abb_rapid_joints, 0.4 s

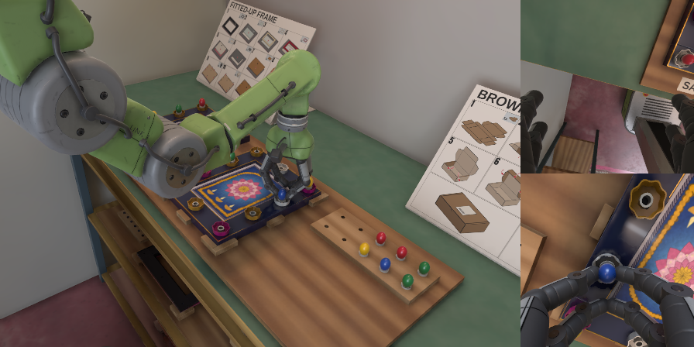R joints -6 8 23 73 132 131 23, 523 -153 60, 0 -1 -100, -43 90 0, 12, tips 19 -13 145, 18 14 144, -18 5 143, -18 -5 143. L joints 46 -29 79 63 60 -148 114, 335 459 168, 0 0 -100, 17 -99 0, 126, tips 18 74 147, 18 -74 147, -18 -74 147, -18 74 147. Torso joints 798. Base. Camera -29 -626 584, 59 59 -56, 73 -68 5
T_ROB_R: MoveAbsJ [-5.8,8.3,22.9,72.7,132.0,131.1,22.6], vmax, fine, tool0;
T_ROB_R: g_MoveTo 11.7;
T_ROB_R: Set_thumb [19.0,-13.4,144.8];
T_ROB_R: Set_index [18.4,14.3,144.5];
T_ROB_R: Set_middle [-18.4,5.4,143.2];
T_ROB_R: Set_ring [-18.4,-5.4,143.5];
T_ROB_L: MoveAbsJ [45.6,-29.4,78.9,63.0,59.9,-147.6,114.0], vmax, fine, tool0;
T_ROB_L: g_MoveTo 126.1;
T_ROB_L: Set_thumb [18.4,74.0,146.6];
T_ROB_L: Set_index [18.4,-74.1,146.5];
T_ROB_L: Set_middle [-18.4,-74.1,146.5];
T_ROB_L: Set_ring [-18.4,74.1,146.5];
Set_torso [798.0];
Set_base [0.0,0.0,0.0];

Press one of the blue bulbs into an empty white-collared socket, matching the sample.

T_ROB_R: MoveAbsJ [-5.6,7.4,23.6,73.6,131.7,132.0,22.0], vmax, fine, tool0;
T_ROB_R: g_MoveTo 17.2;
T_ROB_R: Set_thumb [19.1,-17.2,144.2];
T_ROB_R: Set_index [18.4,16.3,145.0];
T_ROB_R: Set_middle [-18.4,9.0,142.6];
T_ROB_R: Set_ring [-18.4,-9.0,142.9];
T_ROB_L: MoveAbsJ [45.8,-29.6,79.1,63.1,60.1,-147.7,114.0], vmax, fine, tool0;
Set_base [0.1,0.1,0.0];
